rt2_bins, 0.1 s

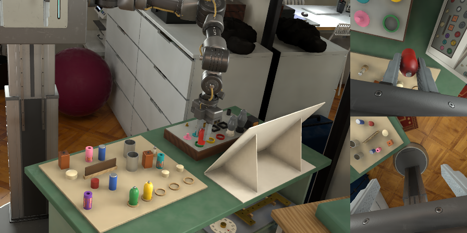R 383 -53 509, 0 0 -100, 0 -100 0, 110. L 454 540 127, 0 1 -100, 94 34 0, 28. Base. Camera 1734 -133 925, -82 36 -46, 34 93 12

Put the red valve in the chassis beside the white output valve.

0 128 128 128 128 128 128 0 116 144 128 128 128 128 255 128 128 128
